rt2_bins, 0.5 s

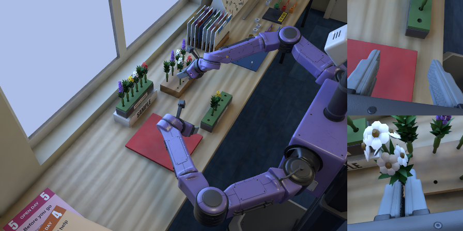R 715 -87 144, 71 5 -71, 7 -100 0, 9. L 517 158 147, 5 -69 -72, -100 -7 0, 68. Base. Camera 75 909 1225, 37 -54 -76, -82 -57 1

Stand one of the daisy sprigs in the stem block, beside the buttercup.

0 46 123 146 128 128 130 236 128 128 128 128 128 128 70 128 128 128
